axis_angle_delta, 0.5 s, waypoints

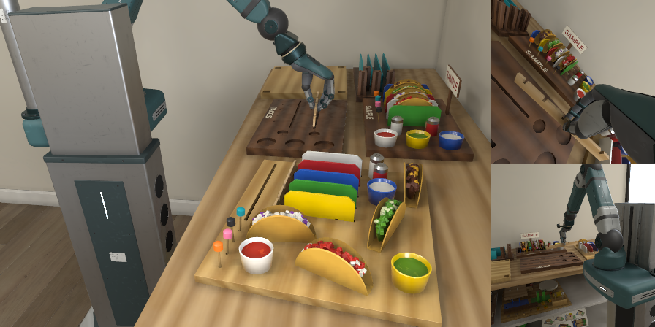R 55 -543 119, -2 3 -100, 0 -100 -3, 1, tips 15 38 124, 21 55 126, 4 54 125. Base. Camera -989 -524 495, 87 15 -46, 14 -99 -6

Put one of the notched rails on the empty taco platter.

position: 0.3 0.0 0.0; rotation: 0.01 0.99 0.10 0.2; gripper: 0.0; thumb: 0.0 0.8 -0.3; index: 0.0 -0.4 -0.2; middle: 0.0 -0.4 -0.2
base: 11.9 -0.2 -2.0
